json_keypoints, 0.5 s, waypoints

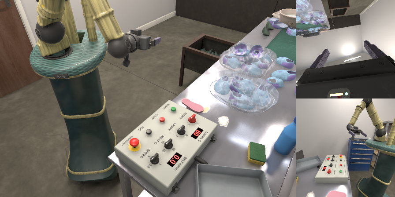R 138 409 1221, -85 46 -26, -47 -88 -3, 110. Camera 992 352 1606, -76 6 -65, 9 100 -1
{"arm": {"points": [240.3, 353.4, 1251.9, 169.1, 466.1, 1222.7, 107.8, 351.5, 1219.2]}}

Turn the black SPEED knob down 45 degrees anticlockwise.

{"arm": {"points": [307.9, 345.8, 1242.6, 285.0, 454.1, 1164.4, 208.3, 355.0, 1151.2]}}
